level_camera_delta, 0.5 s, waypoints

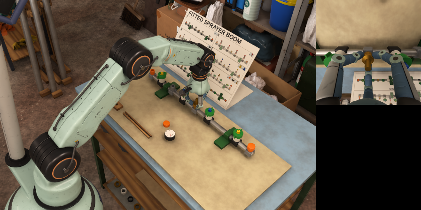R 164 1032 1031, 0 100 0, -17 0 98, 24, tips 0 -21 145, 17 10 145, -17 10 146. Base. Camera 1104, 0 71 70, 100 0 0

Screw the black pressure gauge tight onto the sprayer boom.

R499471499500500500512t500494501i506504501m494503501
